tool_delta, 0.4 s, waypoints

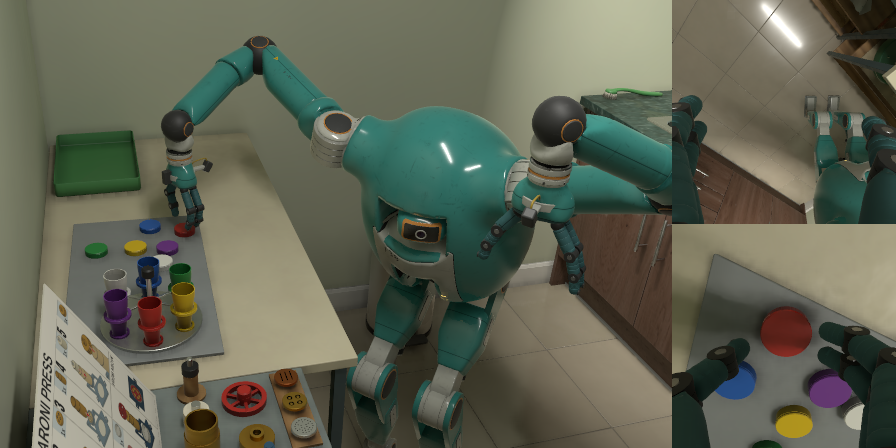R -325 882 1590, 1 100 1, 67 0 -74, 57, tips 0 -37 146, 12 36 146, -12 36 147. L 326 600 974, 0 100 0, -84 0 54, 126, tips 0 75 145, 12 -74 147, -12 -74 147. Base. Camera 1692, 2 49 87, 100 -5 0

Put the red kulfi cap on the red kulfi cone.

R501500522500500500501t500500500i500500500m500501500 L500500500 B500500500
